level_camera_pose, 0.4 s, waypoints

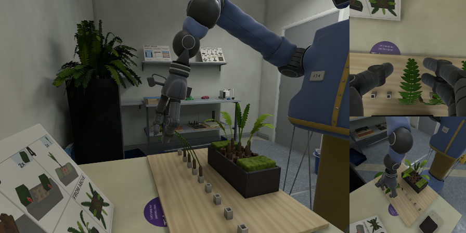R -37 146 511, -27 96 -1, -26 -7 96, 50, tips 0 -37 177, 15 35 178, -15 36 178. Base. Camera 1132, 0 19 98, 100 2 0
R491537378473596499474493596050t500500500i500500500m500500500 B500500500

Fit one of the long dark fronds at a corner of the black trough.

R500537380464593497474493596049
